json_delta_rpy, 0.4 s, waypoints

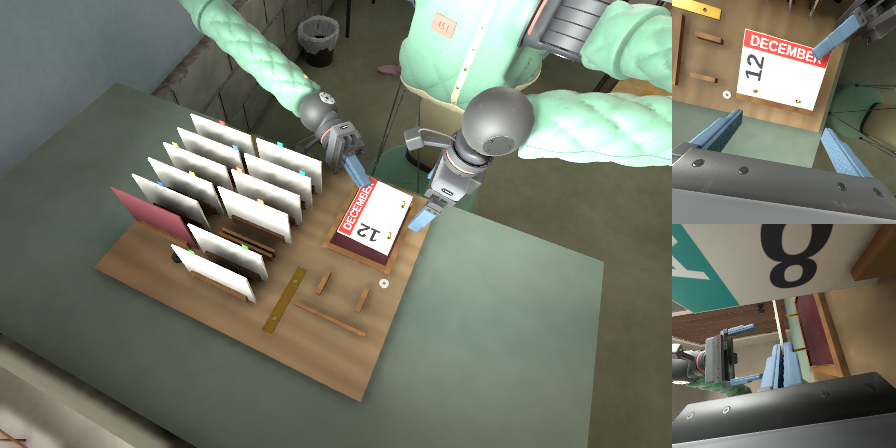R 648 40 911, 45 88 -11, 2 -13 -99, 3. L 660 174 979, 5 -23 -97, -98 -19 0, 110. Base. Camera 1087 260 1530, -45 -29 -85, -57 82 2

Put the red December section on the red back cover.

{"right": {"position": {"x": -0.7, "y": 1.1, "z": -7.7}, "rotation": {"roll": -4.1, "pitch": -0.9, "yaw": 0.0}, "grip": 0.00}, "left": {"position": {"x": 0.0, "y": 0.3, "z": 0.0}}}
